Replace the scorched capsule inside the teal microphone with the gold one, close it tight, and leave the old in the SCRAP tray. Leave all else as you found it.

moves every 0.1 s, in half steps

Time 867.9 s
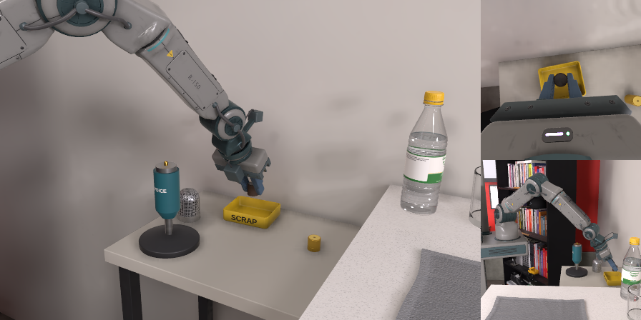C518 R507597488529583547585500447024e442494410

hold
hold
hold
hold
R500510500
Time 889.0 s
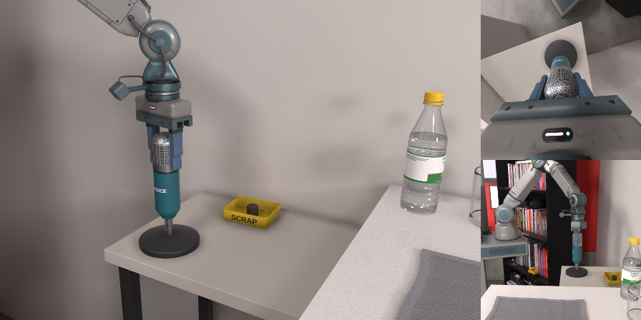C518 R463571457500600500427500568051e391464440

hold
R500500500
hold
hold
hold
R500500500500500500510
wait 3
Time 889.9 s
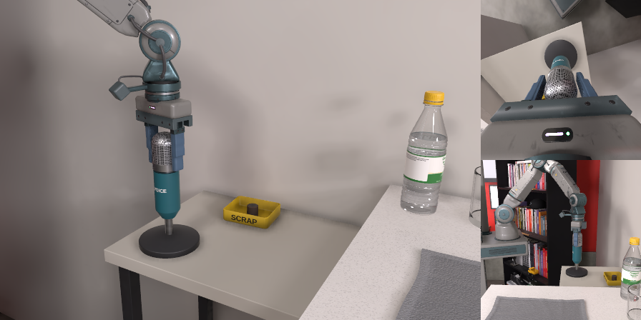C518 R463571457500600500427500568061e391464440

R500500500500484500500
R499502498500442500500
R499502498500404500500
R499500498500390500500
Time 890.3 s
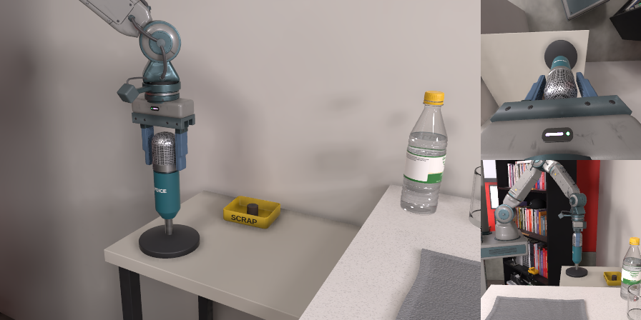C518 R463571457500600500407500536061e393462437

R500500500500388500500
R500500500500386500500
R500500500500386500500
R500500500500388500500
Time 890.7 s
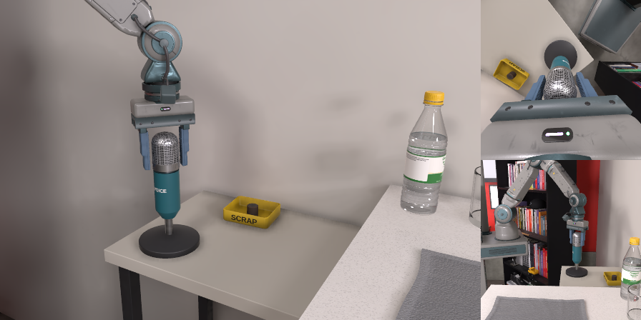C518 R463571457500600500411500455061e396460431

R498500501500388500500
R498500501500388500500
R500498500498386501500
R500498500498386501500
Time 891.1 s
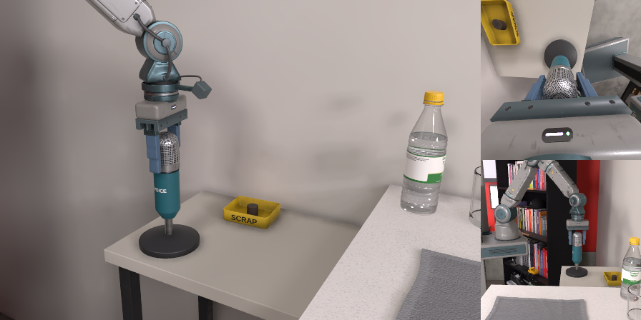C518 R463571457500600500473500404061e400459425

R500500500501388502500
R500500500501388502500
R500500500500388500500
R501500502500388500500
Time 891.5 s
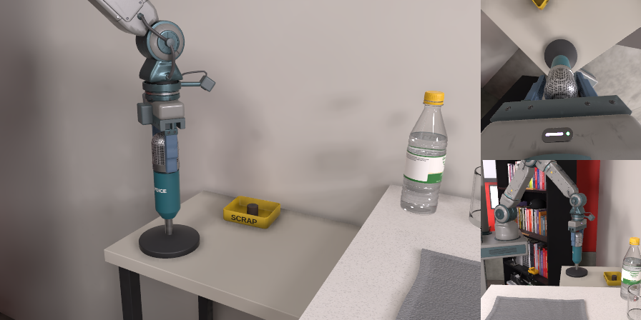C518 R463571457500600500544500410061e403459420

R500500500500388500500
R500500500500386500500
R500498500500386500500e520500469
R500498500500388500500
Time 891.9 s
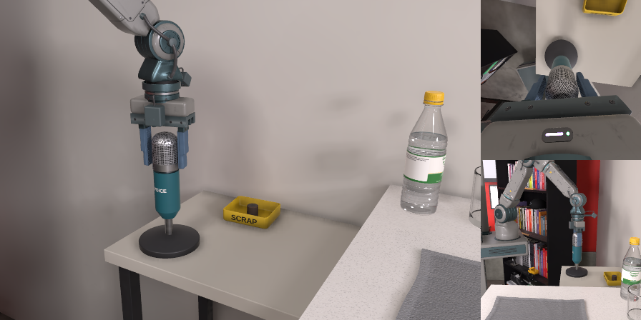C518 R463571457500600500598500482061e407459415

R500500500500388500500
R498500501500388500500
R500500500500388500500
R502500499500388500500
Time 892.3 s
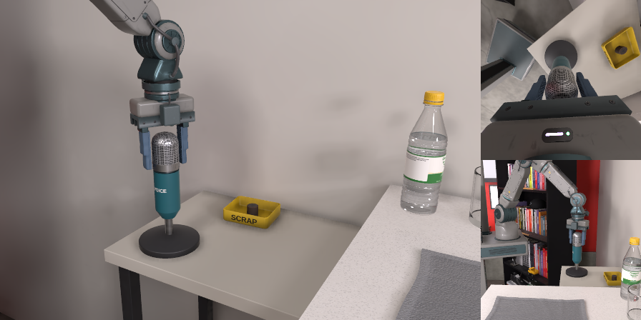C518 R463571457500600500586500552061e411459410

R501500502501386502500
R499500503501386502500
R500500500502388499500
R499498498502388499500
